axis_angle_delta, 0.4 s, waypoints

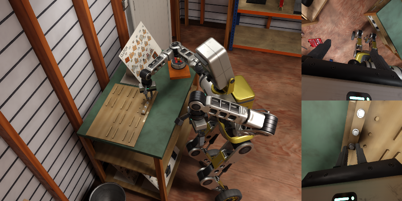R 381 -361 49, -1 0 -100, 99 -11 -1, 22. L 283 287 466, 0 0 -100, 0 -100 0, 110. Base. Camera 550 981 1527, -9 -66 -75, -97 24 -10

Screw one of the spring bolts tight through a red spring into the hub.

right position: 0.0 0.0 -0.5; rotation: 0.27 -0.46 -0.85 0.1
left position: 0.0 0.0 0.0
base: 0.0 0.0 0.0
